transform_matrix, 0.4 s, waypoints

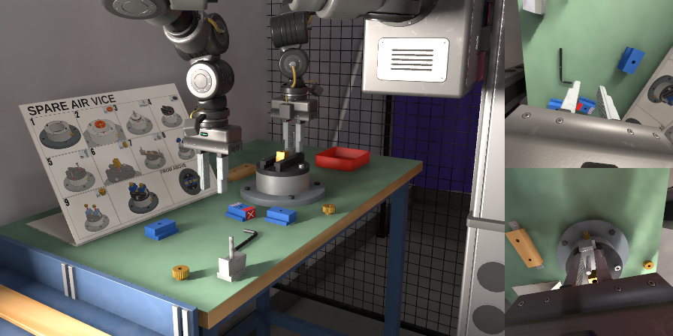R 380 -83 109, 0 0 -100, -99 12 0, 21. L 395 270 107, 1 0 -100, 99 -10 1, 32. Base. Camera -156 1120 427, 46 -84 -27, -88 -47 -2
right matrix: -0.118 -0.993 0.000 0.380 -0.993 0.118 -0.003 -0.083 0.003 0.000 -1.000 0.109; gripper: 0.021
left matrix: 0.102 0.995 0.006 0.395 0.995 -0.102 0.003 0.270 0.003 0.005 -1.000 0.107; gripper: 0.032
base: 0.000 0.000 0.000

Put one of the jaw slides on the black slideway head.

right matrix: -0.118 -0.993 0.002 0.381 -0.993 0.118 -0.002 -0.072 0.002 -0.002 -1.000 0.109; gripper: 0.000
left matrix: 0.102 0.995 0.005 0.396 0.995 -0.102 0.003 0.270 0.003 0.005 -1.000 0.107
